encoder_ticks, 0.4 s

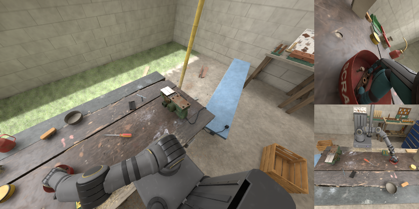R joints -81 75 -37 64 -128 -17 159, 382 522 807, 11 -8 -99, 60 80 0, 30, tips 13 11 91, 13 68 92, 5 38 52. Torso joints 593. Base. Head -38 52. Camera -1 113 1559, 49 -39 -78, -62 -78 0
1123,2903,1630,2772,589,1856,3858,30,13,11,91,13,68,92,5,38,52,593,0,0,2048,1612,2634

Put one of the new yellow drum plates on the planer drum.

1109,2871,1614,2797,587,1840,3855,29,13,11,91,13,68,92,5,36,59,593,0,0,2048,1613,2634
